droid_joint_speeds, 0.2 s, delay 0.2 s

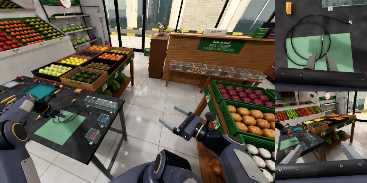R joints 48 -45 -37 143 54 76 63, 220 -316 262, 97 20 -15, 20 -98 -6, 110. L joints -6 55 -26 51 21 67 107, 674 220 68, 18 -29 -94, -84 -54 0, 26. Torso joints 423. Base. Camera 46 -41 647, 66 -37 -65, -49 -87 0

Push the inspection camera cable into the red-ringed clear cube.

[0.00, 0.00, -0.01, 0.00, -0.01, 0.01, 0.00, 0.00, 0.07, 0.19, 0.08, -0.04, 0.01, -0.11, -0.20, 0.88, 0.001, 0.000, 0.000, 0.00]
